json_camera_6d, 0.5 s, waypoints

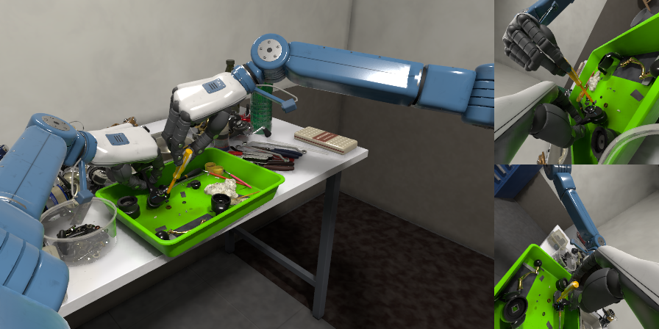R -138 -21 827, -42 76 50, -77 0 -64, 0, tips 21 53 176, 33 80 178, 8 65 173, -14 61 80, -31 59 72. L -240 38 917, 1 51 86, -81 50 -29, 0, tips 24 -53 176, 25 -80 177, 9 -64 89, -14 -61 79, -31 -59 73. Camera 492, 0 -90 -44
{"right": {"position": [-0.138, -0.021, 0.827], "rotation": [0.484, 0.653, -0.582, -0.767, -0.003, -0.642], "gripper": 0.000, "thumb": [0.021, 0.053, 0.176], "index": [0.033, 0.080, 0.178], "middle": [0.008, 0.065, 0.173], "ring": [-0.014, 0.061, 0.080], "little": [-0.031, 0.059, 0.072]}, "left": {"position": [-0.240, 0.038, 0.917], "rotation": [0.583, 0.696, -0.420, -0.813, 0.504, -0.292], "gripper": 0.000, "thumb": [0.024, -0.053, 0.176], "index": [0.025, -0.080, 0.177], "middle": [0.009, -0.064, 0.089], "ring": [-0.014, -0.061, 0.079], "little": [-0.031, -0.059, 0.073]}}

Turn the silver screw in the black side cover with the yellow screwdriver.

{"right": {"position": [-0.140, -0.015, 0.828], "rotation": [0.709, 0.606, -0.361, -0.588, 0.225, -0.777], "gripper": 0.000, "thumb": [0.026, 0.074, 0.169], "index": [0.029, 0.061, 0.170], "middle": [0.008, 0.064, 0.172], "ring": [-0.015, 0.060, 0.080], "little": [-0.031, 0.059, 0.072]}, "left": {"position": [-0.239, 0.044, 0.919], "rotation": [0.589, 0.692, -0.417, -0.808, 0.506, -0.301], "gripper": 0.000, "thumb": [0.028, -0.076, 0.168], "index": [0.028, -0.054, 0.166], "middle": [0.009, -0.065, 0.089], "ring": [-0.015, -0.061, 0.079], "little": [-0.031, -0.059, 0.073]}}
